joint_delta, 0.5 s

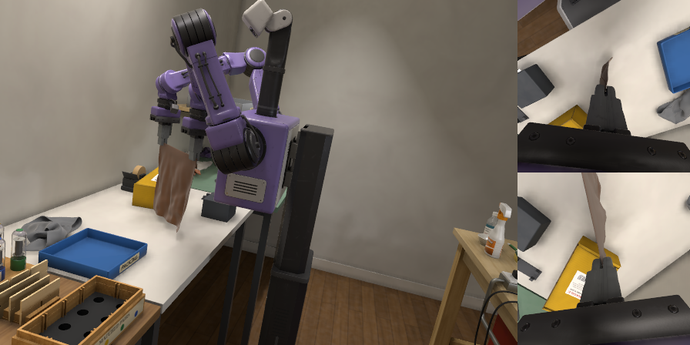R joints 159 28 29 114 -16 -76 100, 437 -178 283, 0 0 -100, 62 78 0, 2. L joints 154 7 68 120 -12 -71 63, 266 -42 282, 0 0 -100, 63 78 0, 2. Torso joints 764. Base. Camera -146 1205 554, 15 -96 -22, -97 -19 17

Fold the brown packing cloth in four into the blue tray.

R500500500500499501500501 L500500500500501499500501 B500500500
